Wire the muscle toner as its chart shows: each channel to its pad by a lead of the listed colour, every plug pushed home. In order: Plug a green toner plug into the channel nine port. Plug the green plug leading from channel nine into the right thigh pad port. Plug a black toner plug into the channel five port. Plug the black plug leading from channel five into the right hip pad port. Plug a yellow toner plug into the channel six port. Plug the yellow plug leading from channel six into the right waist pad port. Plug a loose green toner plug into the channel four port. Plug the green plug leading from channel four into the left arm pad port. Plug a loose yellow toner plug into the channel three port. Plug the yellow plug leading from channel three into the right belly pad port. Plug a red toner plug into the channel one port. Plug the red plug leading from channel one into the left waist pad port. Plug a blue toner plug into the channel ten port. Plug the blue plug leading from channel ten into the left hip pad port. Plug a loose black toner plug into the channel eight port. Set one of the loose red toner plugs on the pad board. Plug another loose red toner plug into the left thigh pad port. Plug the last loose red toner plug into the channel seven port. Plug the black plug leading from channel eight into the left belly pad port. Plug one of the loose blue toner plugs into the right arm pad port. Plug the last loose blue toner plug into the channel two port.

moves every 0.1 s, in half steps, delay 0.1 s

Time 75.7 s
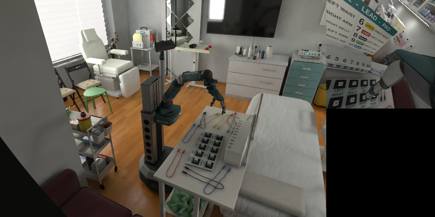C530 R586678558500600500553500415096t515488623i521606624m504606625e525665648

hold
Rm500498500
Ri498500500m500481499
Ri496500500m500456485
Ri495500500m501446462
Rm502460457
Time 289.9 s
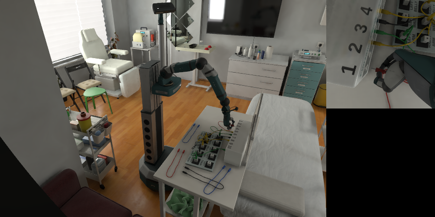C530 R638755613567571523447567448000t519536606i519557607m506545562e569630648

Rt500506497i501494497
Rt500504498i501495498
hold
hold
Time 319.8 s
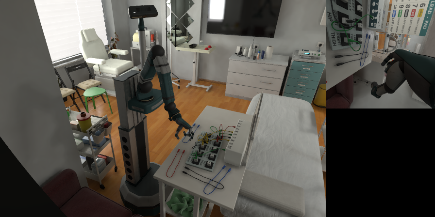C530 R527708514487566426599506488039t515509615i515584616m506543574e486587580

R542516480522518478500t501512491i501488491
R566524471533528468500t501511493i501490494
R579528468539534460500t501508497i501494499
R588530468540536459500t502510499i501495500
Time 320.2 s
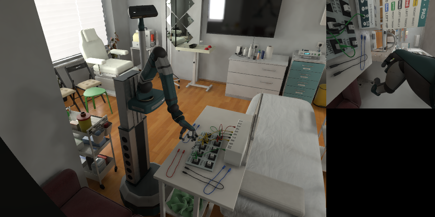C530 R537713510489580441596492472021t516521607i517572608m506543574e492592575

R592530473543538458500i501495500
R596532478545540459500i501495500
R600532480545540459500t499495499i500497499
R602532483544540461500t500498500i500498500
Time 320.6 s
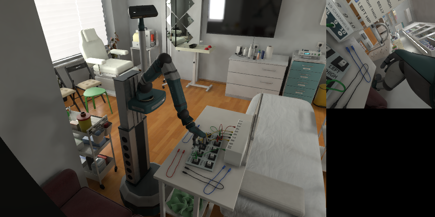C530 R557720505503596471579480442010t518529606i518565608m506543574e501602569

R603532486544542461500t500501500
R606532490543542462500
R606536493544542463500t500500499i500498500
R601552497542540467500t500502499i500496499m500500499
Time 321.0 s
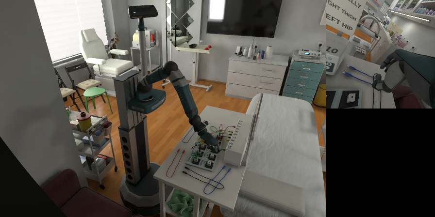C530 R579727503525597499551486415010t518529606i518564608m506543574e511615565

R591570500538538471500t500501500i500500499m499500500
R560590500524524479500i500501500
R530604501511512490500m500500501
R508600502
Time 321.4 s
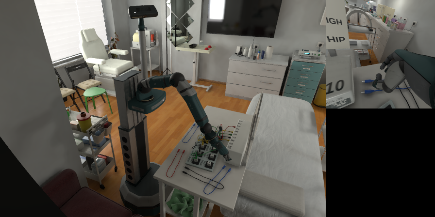C530 R596743503543589513529500404008t517530606i518563607m506543574e520634561

R500586500
R498566499
R498548499
R498524499
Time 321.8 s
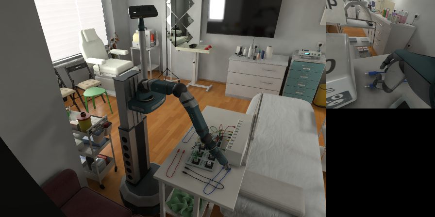C530 R597760503544589513528501404008t517530606i518564608m506543574e522647560

hold
hold
hold
hold
R504502500495490509500
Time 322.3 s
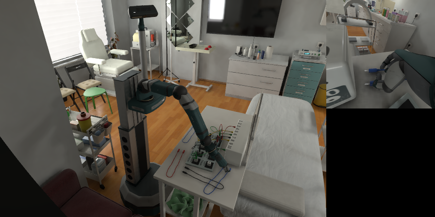C530 R597762503544589513528500404008t517530606i518564608m506543574e522648560

R512502500489476519500
R517502498482464527500
R520504498479456532500
R522504499478452534500
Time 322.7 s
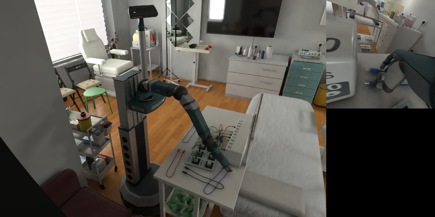C530 R599763503527596511547497412008t517530606i518564608m506543574e523651560

R522504499479452532500
R519508499482458527500
R514512499486468520500
R507520500493482512500
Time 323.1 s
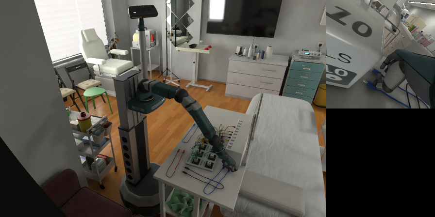C530 R602765502503600502573499432008t517530606i518564608m506543574e525657562

R502526501t500505500i500495500
R499520502
R496520502500500500500i500495500
Rt500502501i500495500
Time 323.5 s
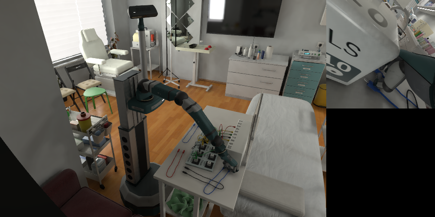C530 R603766502499600500577501436001t517535605i518560608m506543574e525660562

Rt500496501i500499500
Rt501498500i501498499m500500499
Rt501501498i501497498m500500497
Rt501505497i501496498
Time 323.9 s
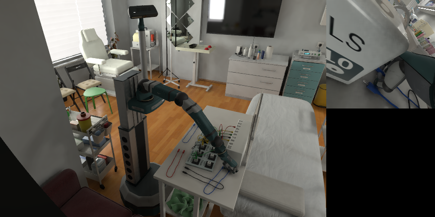C530 R603768502500600500577500436002t518533606i519558607m506543574e525661562

R499502502t500504498m500500497
R499480502t500504498i500496499m500500497
R499450502t500504499m500500497
R500414500i500495499m500500497
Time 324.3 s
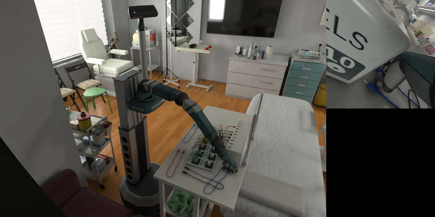C530 R603765502500600500577500436000t518535605i519557607m506543570e525656562

R498392499t501505498m500500497
R497378494
R493378484502502501500i501494498m500500497
R477412447502510501500
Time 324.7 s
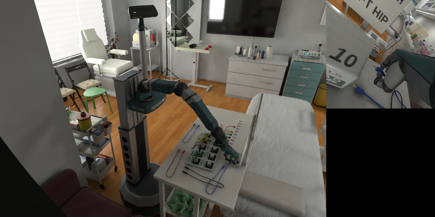C530 R602742501500600500577500436000t518535605i518557608m506543566e522636563

R463458413500514500500
R463514416500512500500t500506498m500501498
R471552439500510500500
R483572469
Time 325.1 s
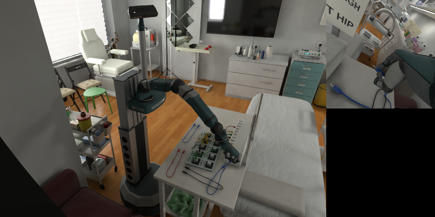C530 R595737486500600500571500430000t518535606i518557608m506544564e518642557

R494578490
R497580498
R498578499
R500574500
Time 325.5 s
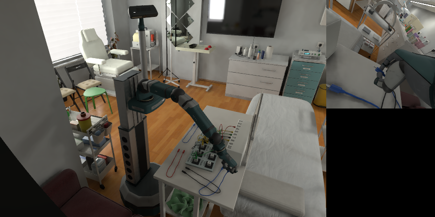C530 R594753484500600500570500429001t517535606i518557608m506544563e519656555

R500570500
R500556500
R498540499t501504498i501496498m500501500
R500520500t500501499i500499499m500501500
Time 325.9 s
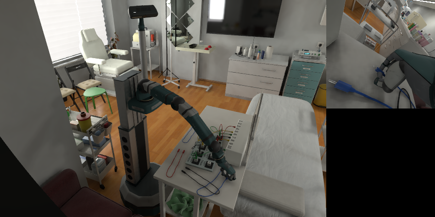C530 R594767484500600500570500429001t517535606i518557608m506544563e519669556

Rt500499500i500501500m500499500
Rt500498500i500502500m500499500
R500506500503502499500i500502501
R499506502506512494500
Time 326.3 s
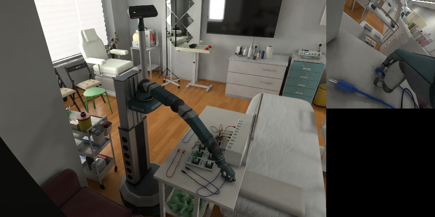C530 R594768484500600500570500428002t518533606i519557607m506544563e518670556

R497506501513524486500
R497506501517536480500
R496506500520542474500i499502502
R496506500518546469500
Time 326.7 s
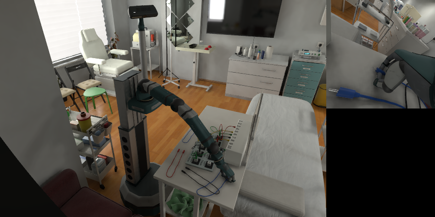C530 R595768484513599507554499416003t517533605i519558607m506544563e518667555

R496508502517544466500i499502502
R496508502515542462500
R496508502513540461500i499502502
R496510502511536462500t500500501
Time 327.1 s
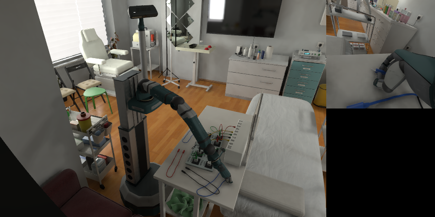C530 R595768484541591509525499403003t517533606i518558608m506544563e518664554

R496510502509528466500t500497501i499505502
R496510502506518478500
Rt500497500i499505501
Rt500498500i499505501
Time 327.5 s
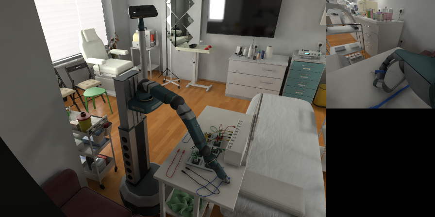C530 R596767484560580504508499400006t518531606i518560608m506544563e518664554

R501508503t500504501i500497501m500499511
Ri500496501
hold
Rt499501499i500498499
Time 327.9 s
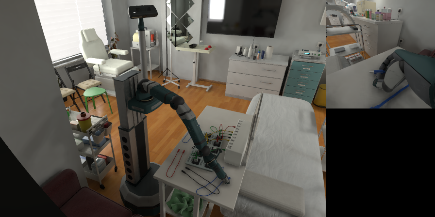C530 R596767484560580504508500400003t518532607i518558608m507543572e518664554

Rt500503498i501496498m500501500
Rt500505497i501494497m500500497
R500508504t500506497m500500497
Ri501495498m500500497
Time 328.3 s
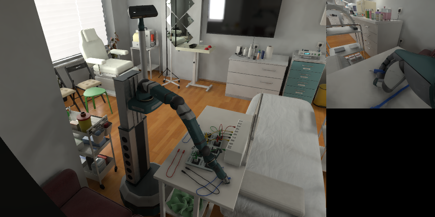C530 R596767484560580505508500400001t518534606i519557607m507543571e518664554

Ri501495498m500500497
Rm500500497
hold
Rm500500497
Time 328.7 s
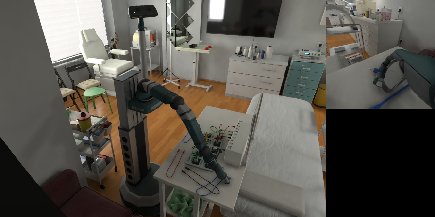C530 R596767484560580505508500400001t519534606i519557607m507543566e518664554

hold
R501504503
R501490503m500501498
R501474503
R500458500t500504498i501496498
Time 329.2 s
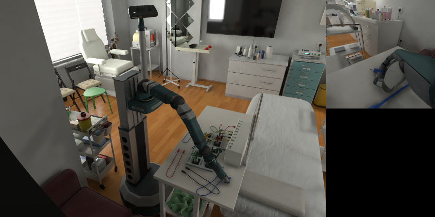C530 R596765484560580505508500400001t518534606i519557607m507544564e518661554

R499460502t499502499i500497499m500501499
R500474500t499501499i500498499m500500501
Rm500500502
Rm500500503
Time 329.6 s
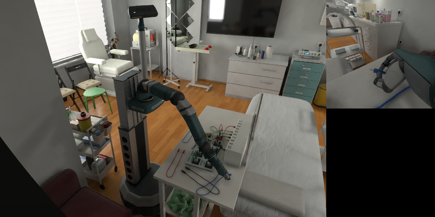C530 R596760484560580505508500400001t518534606i518557608m507544564e518655554

hold
R500496500t500502499i501496499
R500474500t500504498i501494498
R500444500t500505498i501494497m500500498
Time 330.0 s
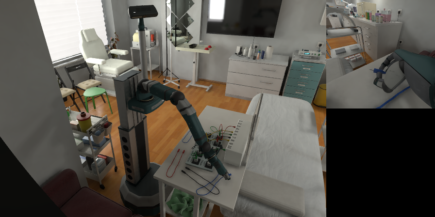C530 R596758484560580505508500400001t518534606i519557608m507544566e518653554

R500412504502500501500t500507497i501493497
R501394514507502500500m500500498
R501402549524512495500
R500424588542524492500t501508496i502493496m500501499
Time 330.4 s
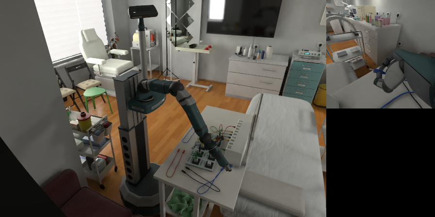C530 R595738489562578508504508400001t518534606i519556608m507544564e516634558

R499458613553532492500t501510495i502492495
R495484624559538495500t501511494i502490494
R489500630560544500500t501512494
R484502630558546504500t501513493i501488493
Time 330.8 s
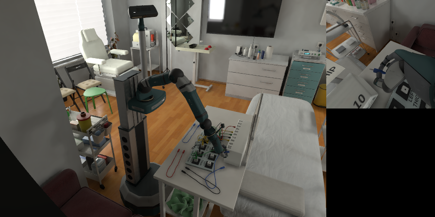C530 R594732514570569520479546414001t518534607i521556607m507545563e517618568

R479510627552548507500
R479524615544544512500t502514492
R488554576529530510500
R500582532513512505500
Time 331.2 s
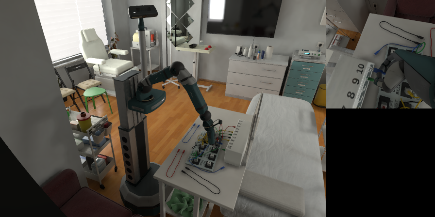C530 R590737536572567519454567441001t518534606i519556607m507545563e519614576

R510586503t501512494i502490495m500500499
R516572496502500501500t501510495i502491496
R518552492t501512494i502490494
R518536489t502513493i502489493
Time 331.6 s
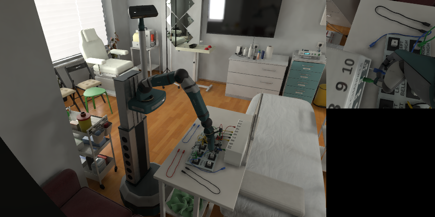C530 R593753536572567519452567443001t518534606i519556608m507545562e525627573

R511520493t501512494i501489494
Rt501508496i502493497
Rt501506497i501494497
R498498499
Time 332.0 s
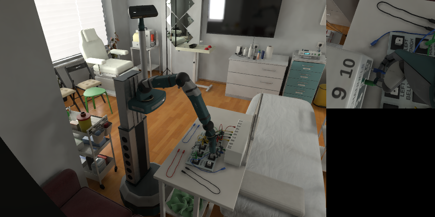C530 R595755535572567519452567443001t518534607i520556608m507545562e526630572

hold
hold
hold
R501504503
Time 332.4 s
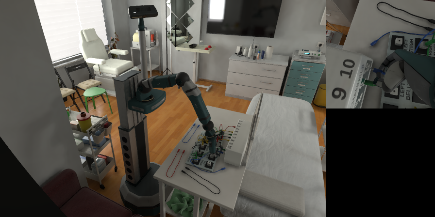C530 R595755535572567519452567443001t519534607i519556608m507545562e526630572

R500506504
R501506503
R503502499
R504500498
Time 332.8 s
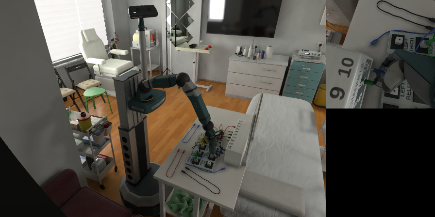C530 R595756535572567519452567443001t519534607i519556608m507545562e527631572

R504500498
R506500497
R507498495500498500500
R508496493501494505500
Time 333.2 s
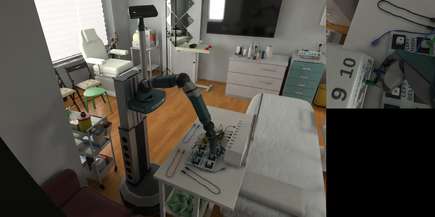C530 R596756535571567520452567443001t518534606i519556608m507545562e527631572

R508494491504492509500t501508496
R508496493502494508500t501509496i501492496
R507498495t502510495i501491495
Rt503512494i502489494
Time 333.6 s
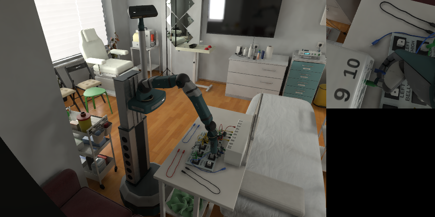C530 R596756534567570523451566442001t517535606i519556608m507545562e527632572

Rt503513494
Rt503513493i502488493
hold
Ri501487492
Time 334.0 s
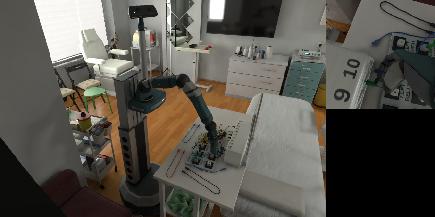C530 R596756534567570523451566443001t517535606i522556608m507545562e527632572

hold
hold
hold
hold
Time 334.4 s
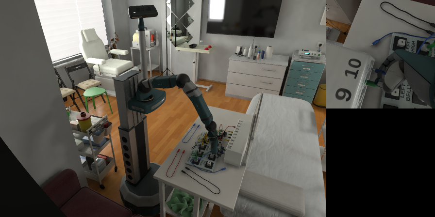C530 R596756534567570523451566442001t516535606i518556608m507545562e527632572

R494500503
R484500507t505513494
R486500508t504511495i502489494
Rt503507497i502493496
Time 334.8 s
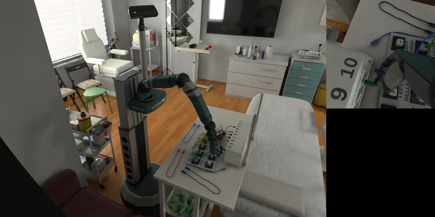C530 R594756535567570523451566442001t518535606i518556608m507545562e526631572

Rt502505498i501494497
hold
hold
Ri501494496
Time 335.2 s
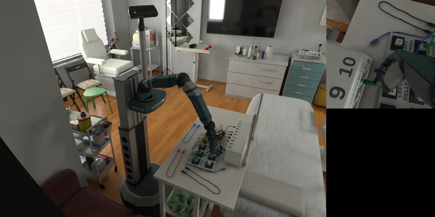C530 R594756535567570523451566442001t519535606i518556608m507545562e526631572

hold
hold
hold
R498498499492494493500
